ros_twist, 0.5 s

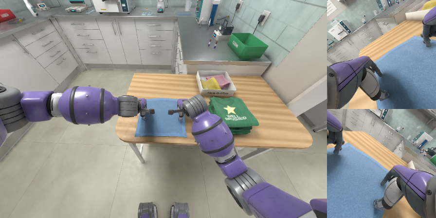R 512 -88 819, 1 3 -100, 100 1 1, 29, tips 15 16 124, 15 77 126, 7 44 74, -10 40 66. L 514 102 820, 1 -4 -100, -100 0 -1, 30, tips 15 -16 124, 15 -77 125, 7 -44 74, -10 -40 66. Base. Head 0 52. Camera 161 0 1309, 62 0 -78, 0 -100 0

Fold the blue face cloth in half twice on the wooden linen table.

right_twist: {linear: {x: -0.001, y: 0.000, z: 0.018}, angular: {x: 0.00, y: 0.00, z: 0.00}}
right_gripper: {position: 0.029}
right_thumb: {thumb_x: -0.002, thumb_y: 0.000, thumb_z: 0.000}
right_index: {index_x: 0.000, index_y: -0.001, index_z: -0.002}
right_middle: {middle_x: 0.000, middle_y: 0.000, middle_z: 0.000}
right_ring: {ring_x: 0.000, ring_y: 0.000, ring_z: 0.000}
left_twist: {linear: {x: 0.000, y: 0.000, z: 0.019}, angular: {x: 0.00, y: 0.00, z: 0.00}}
left_gripper: {position: 0.029}
left_thumb: {thumb_x: 0.001, thumb_y: 0.000, thumb_z: -0.001}
left_index: {index_x: 0.000, index_y: 0.000, index_z: 0.000}
left_middle: {middle_x: 0.000, middle_y: 0.000, middle_z: 0.000}
left_ring: {ring_x: 0.000, ring_y: 0.000, ring_z: 0.000}
cmd_vel: {linear: {x: 0.000, y: 0.000}, angular: {z: 0.000}}
head: {pan: 0.00, tilt: 0.00}
